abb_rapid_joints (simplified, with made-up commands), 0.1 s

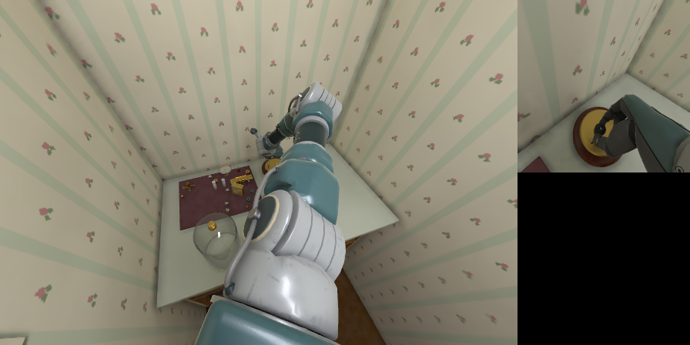R joints 38 93 -96 75 48 -43 155, 224 -759 132, 27 -19 -94, -57 -82 1, 8, tips 17 30 124, 17 62 125, 7 45 63, -10 43 56, -22 42 51. Torso joints 910. Base. Head -73 49. Camera 74 -83 788, 20 -63 -75, -95 -30 0
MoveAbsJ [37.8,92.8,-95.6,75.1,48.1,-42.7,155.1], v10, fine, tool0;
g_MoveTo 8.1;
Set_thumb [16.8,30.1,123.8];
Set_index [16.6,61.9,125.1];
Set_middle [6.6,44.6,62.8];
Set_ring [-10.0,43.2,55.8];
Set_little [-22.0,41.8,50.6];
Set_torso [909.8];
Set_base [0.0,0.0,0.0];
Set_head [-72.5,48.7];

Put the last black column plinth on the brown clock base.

MoveAbsJ [37.6,92.2,-95.8,74.4,48.0,-42.4,155.4], v30, fine, tool0;
g_MoveTo 0.0;
Set_thumb [18.6,46.1,118.8];
Set_index [18.4,46.3,119.8];
Set_ring [-10.2,42.7,55.6];
Set_little [-21.6,41.8,50.5];
